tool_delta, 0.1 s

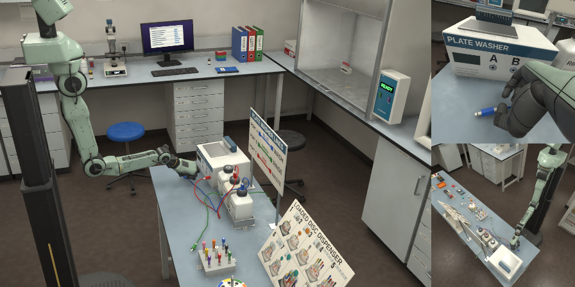R -143 1174 1866, -2 90 43, 100 -1 7, 4, tips 23 39 129, 24 73 131, 7 52 89, -13 48 80. Base. Camera 1208, 0 46 89, 100 -1 0

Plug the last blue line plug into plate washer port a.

R493500499509499483501t500500500i500501500m500500500r500499500 B500500500
